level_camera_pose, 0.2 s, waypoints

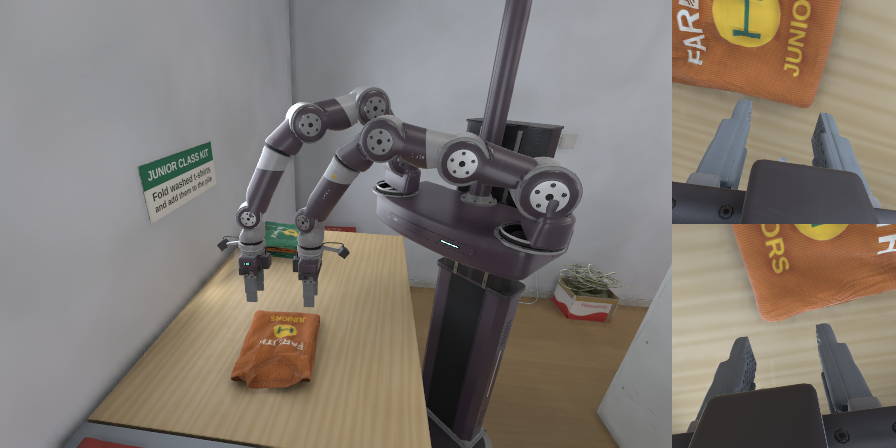R -215 544 752, 0 100 -10, -8 -10 -99, 50. L -59 544 734, 0 100 -10, 9 9 99, 50. Base. Camera 647, 1 40 91, 100 -2 0
R446636438500600490492490401050 L485636434500600490509509599050 B500500500

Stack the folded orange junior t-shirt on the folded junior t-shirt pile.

R447641439 L486642436
